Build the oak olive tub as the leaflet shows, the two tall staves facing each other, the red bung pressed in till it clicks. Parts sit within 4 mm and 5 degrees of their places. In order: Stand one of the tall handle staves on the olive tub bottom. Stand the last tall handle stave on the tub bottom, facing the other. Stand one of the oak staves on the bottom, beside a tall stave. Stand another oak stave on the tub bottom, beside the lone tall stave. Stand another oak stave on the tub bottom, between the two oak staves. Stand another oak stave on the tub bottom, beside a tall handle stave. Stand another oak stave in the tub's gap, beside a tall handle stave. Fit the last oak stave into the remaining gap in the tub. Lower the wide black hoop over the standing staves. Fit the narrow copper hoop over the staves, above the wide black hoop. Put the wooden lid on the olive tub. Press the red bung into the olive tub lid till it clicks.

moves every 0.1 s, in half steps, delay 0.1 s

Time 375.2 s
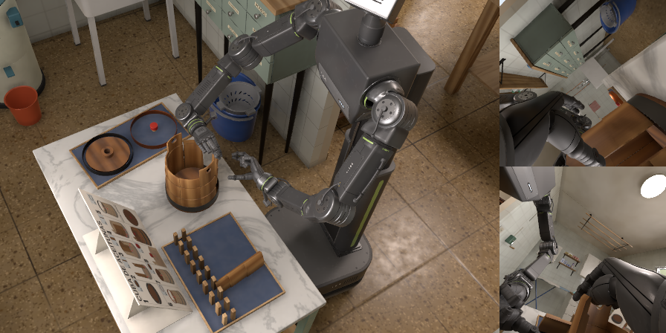C555 R490856514554550432510416447000t500552596i517531601m506541605r492536548l482534544e509814593 L501877518401506514486502401077t512506604i520416606m505415606r492466555l482467550e572820446

Rt512492506i502506503m498497499r500499502l500500502 L480502509498482501500
Rt512491506m498497498r500499503l500499502 L465504516499470503500
Rl500499503 L456506518498466501500
Rt513493505m499496498r500499502 L455506512498470501500
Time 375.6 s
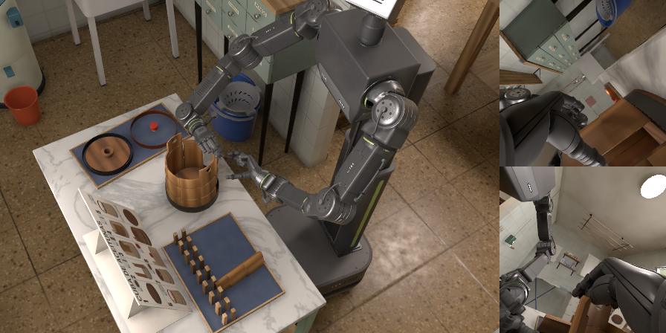C555 R490855514554550432510416447000t500550598i519538604m506543606r492535551l482534546e509814594 L497878520400506504496502400077t512506604i520416606m505415606r492466555l482467550e574824450

Rt513497503i499498499m499493497r500500501 L457504505500480500500
Rt513499502i499497498m499492496l501500500 L461502500500490500500
Rt513498503i499498499m499493496r500501498l501501498 L467500498
Rt512500501i499498499m498492495 L476500497
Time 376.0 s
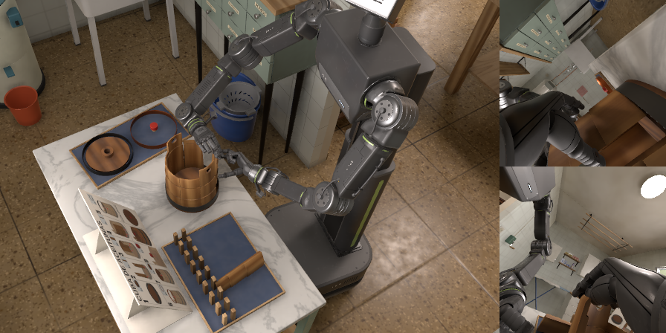C555 R490855514554550432510416447000t501551597i518537603m506543606r492534553l482533548e509814593 L489879521401505490510501401077t512506604i520416606m505415606r492466555l482467550e573827458

Rt512501500i499498499 L486500500
Rt511496503i500499500m499495497r499500498l500500498
Rt511497503m499495496r499500498l500500498
Rt511492506i501503502m499498498
